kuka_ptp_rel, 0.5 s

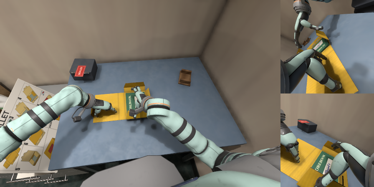R joints 7 19 -29 123 20 -82 82, 422 -96 850, 20 38 -90, 97 -21 12, 81, tips 13 -31 89, 18 109 90, 3 110 91. L joints 48 33 -58 86 98 -65 -29, 434 35 791, 0 -1 -100, 4 100 -1, 55, tips 15 7 102, 13 -84 105, 5 -37 63. Torso joints 274. Base. Head -17 50. Camera 111 -23 1391, 54 -19 -82, -29 -96 3

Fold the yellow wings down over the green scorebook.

R: PTP_REL {A1 -1.25, A2 -1.27, A3 -4.40, A4 -8.23, A5 -17.11, A6 11.88, A7 3.11}
L: PTP_REL {A1 0.08, A2 0.02, A3 0.02, A4 -0.01, A5 0.08, A6 -0.06, A7 0.03}
L: GRIP(40.3)
